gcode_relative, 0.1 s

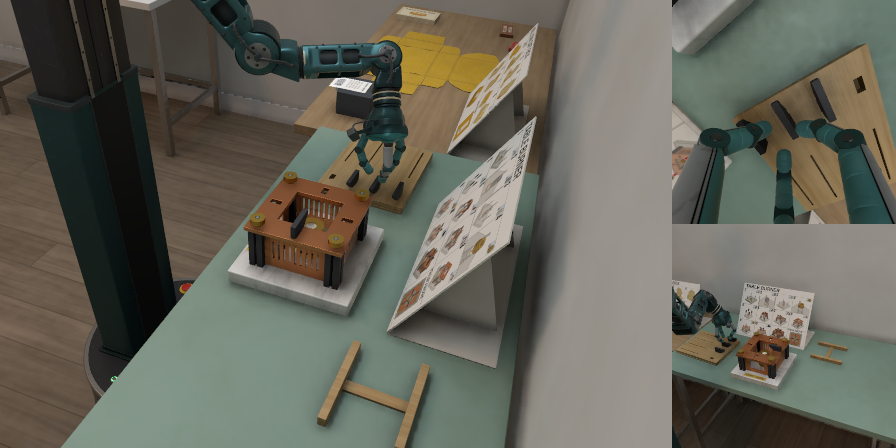R 534 128 75, 0 0 -100, -45 89 0, 33, tips 0 -25 152, 21 12 153, -22 13 153. Base. Camera 758 -937 768, -23 75 -62, 94 33 5

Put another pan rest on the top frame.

G91 G1 X0.1 Y-1.4 Z-5.0 A0.0 B0.0 C0.0 S32.9
